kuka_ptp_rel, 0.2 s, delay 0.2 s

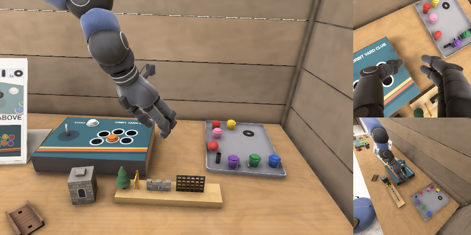R joints 97 15 116 124 42 -30 -50, 312 -820 113, 3 -47 -88, -98 -19 7, 42, tips 0 -33 177, 15 31 178, -15 31 178. Torso joints 794. Base. Camera -149 -472 443, 65 -60 -47, -67 -74 3

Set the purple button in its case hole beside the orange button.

PTP_REL {A1 -1.17, A2 3.28, A3 -1.15, A4 -2.22, A5 -0.75, A6 1.87, A7 2.48}
GRIP(41.6)
SET_torso({t1 -1.8})
